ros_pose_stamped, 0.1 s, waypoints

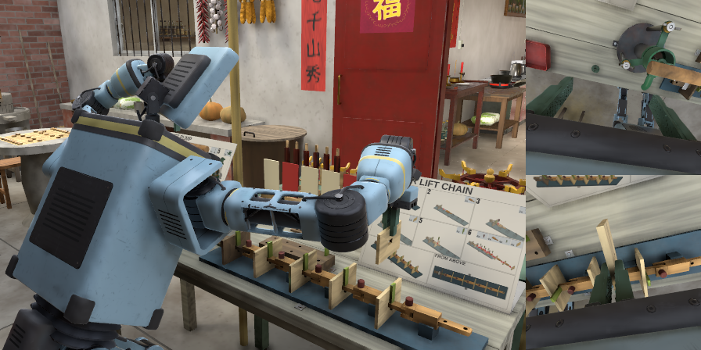R 434 -548 179, 0 1 -100, -1 -100 -1, 7. L 389 270 368, 0 0 -100, 0 -100 0, 110. Base. Camera -585 -997 648, 73 62 -29, 64 -76 -2
right_pose: {position: {x: 0.4336, y: -0.5479, z: 0.1789}, orientation: {x: -1.000, y: 0.004, z: -0.001, w: 0.004}}
right_gripper: {position: 0.0068}
left_pose: {position: {x: 0.3888, y: 0.2700, z: 0.3677}, orientation: {x: 1.000, y: 0.000, z: 0.000, w: 0.000}}
left_gripper: {position: 0.1100}
base: {forward: 0.0000, left: 0.0000, turn_left: 0.000}

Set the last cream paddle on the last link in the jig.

right_pose: {position: {x: 0.3940, y: -0.6421, z: 0.1788}, orientation: {x: -1.000, y: 0.005, z: 0.001, w: 0.000}}
right_gripper: {position: 0.0002}
left_pose: {position: {x: 0.3892, y: 0.2702, z: 0.3678}, orientation: {x: 1.000, y: 0.000, z: 0.000, w: 0.000}}
base: {forward: 0.0000, left: -0.0003, turn_left: 0.000}
